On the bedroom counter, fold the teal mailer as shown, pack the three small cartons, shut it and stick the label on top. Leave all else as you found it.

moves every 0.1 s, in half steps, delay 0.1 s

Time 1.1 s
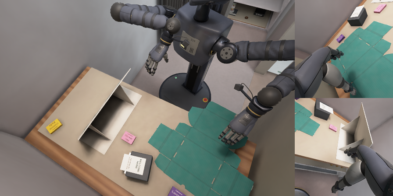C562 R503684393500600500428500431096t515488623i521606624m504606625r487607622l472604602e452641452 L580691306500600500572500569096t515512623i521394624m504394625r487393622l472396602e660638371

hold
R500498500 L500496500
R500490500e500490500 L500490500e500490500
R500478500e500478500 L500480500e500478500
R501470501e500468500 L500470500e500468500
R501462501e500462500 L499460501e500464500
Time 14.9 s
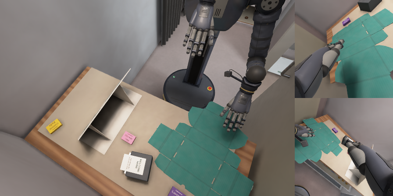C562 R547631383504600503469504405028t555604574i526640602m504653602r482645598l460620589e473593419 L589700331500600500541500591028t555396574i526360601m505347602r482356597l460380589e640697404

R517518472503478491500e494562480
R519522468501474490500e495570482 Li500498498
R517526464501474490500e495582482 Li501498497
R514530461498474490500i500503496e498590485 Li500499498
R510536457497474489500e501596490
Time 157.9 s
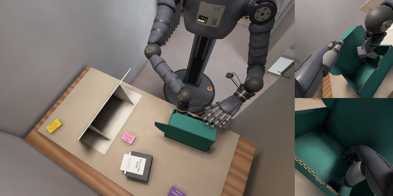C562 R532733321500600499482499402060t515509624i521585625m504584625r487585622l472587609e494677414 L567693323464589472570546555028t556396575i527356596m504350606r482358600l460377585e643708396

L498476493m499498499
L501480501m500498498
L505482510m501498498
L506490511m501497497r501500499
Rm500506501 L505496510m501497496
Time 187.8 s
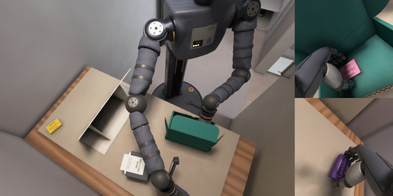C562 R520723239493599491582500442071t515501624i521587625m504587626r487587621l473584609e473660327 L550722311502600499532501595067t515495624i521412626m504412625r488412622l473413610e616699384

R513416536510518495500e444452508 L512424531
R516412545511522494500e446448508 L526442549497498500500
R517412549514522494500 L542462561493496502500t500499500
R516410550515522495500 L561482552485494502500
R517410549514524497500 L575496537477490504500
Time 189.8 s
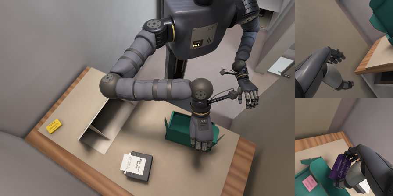C562 R543663296508599507503507400071t515501624i521587625m504587626r487587621l473584609e459629329 L618713351505565424495576565067t515494624i521412626m504412625r488412622l473413610e648693476

R538484576508530488500 L523510546490494499500
R540488581507530487500 L514506526
R540494581505530486500e545480484
R535512577502528486500e538470489
R527532574498524485500e534470493 L500500500
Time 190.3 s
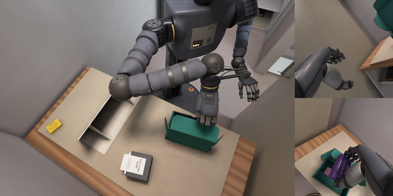C562 R554661318523597507477512404071t515501624i521587625m504587626r487587621l473584609e470624325 L622715357508562422494579562067t515494624i521412626m504412625r488412622l473413610e643690484

R517554567494520486500e529486492
R509572555494514489500e532512489
R498582534499506499500e524530489
R489586515502500510500
R479588497506494520500t499512500r501498500
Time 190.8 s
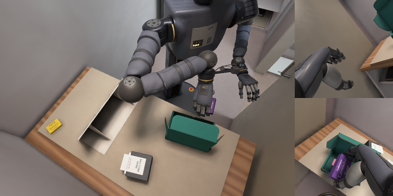C562 R556681330527596500467510406071t515501624i521587625m504587626r487587621l473584609e477627323 L622715357508562422494579562067t515494624i521412626m504412625r488412622l473413610e643690484

R471586484509490528500
R464582477510488531500
R460574476505486530500e493518502
R454562473498486528500
R449548472494488527500
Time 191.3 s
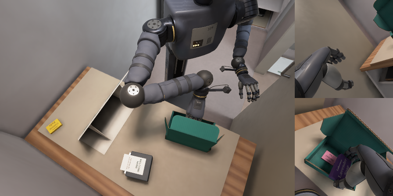C562 R545703324500600507476507403071t515501624i521587625m504587626r488587621l473584609e476635323 L622715357508562422494579562067t515494624i521412626m504412625r488412622l473413610e643690484

R455534478492490520500
R468520484492492514500
R484510493
R497502497
hold
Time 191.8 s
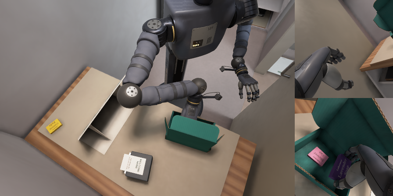C562 R537708320488599502481500402071t515501624i521587625m504587626r488587621l473584609e473636323 L622715357508562422494579562067t515494624i521412626m504412625r488412622l473413610e643690484

hold
hold
Re494520503
Re488548508
Re482558511
Re485560513
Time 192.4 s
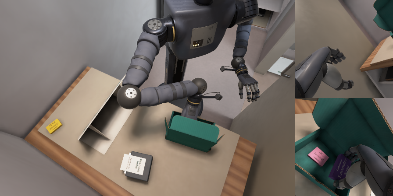C562 R537708320488599502481500402071t515501624i521587625m504587626r488587621l473584609e471644325 L622715357508562422494579562067t515494624i521412626m504412625r488412622l473413610e643690484

Re488554513
Re492552514
Re492548514
hold
hold
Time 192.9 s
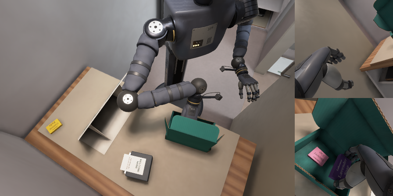C562 R537708320488599503481500402071t515501624i521587625m504587626r488587621l473584609e468656328 L622715357508562422494579562067t515494624i521412626m504412625r488412622l473413610e643690484

hold
R498510496
R497524492t500513501i499495500m501495500r500498500
R494544489
R493558490
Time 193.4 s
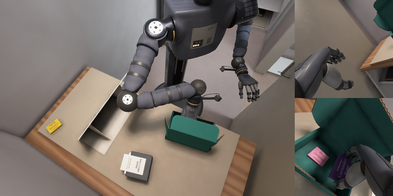C562 R536712319488599502481500402071t515501624i521587625m504587626r488587621l473584609e467658329 L622715357508562422494579562067t515494624i521412626m504412625r488412622l473413610e643690484

R496566493
R499566499
R500556500
R500544500e507514504
R500528500
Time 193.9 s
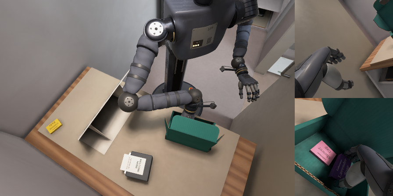C562 R535729318488599503481500402071t515501624i521587625m504587626r488587621l473584609e467665331 L622715357508562422494579562067t515494624i521412626m504412625r488412622l473413610e643690484

R500514500t500510500i500496500m500496499
R500506500500502500500t500503500i500499500m500499500r500499500
Rt500499500i500501500m500501500r500501500l500501500
Rt500498500i500502500m500502500r500503500l500503500
Rt500497500i500504500m500504500r500504500
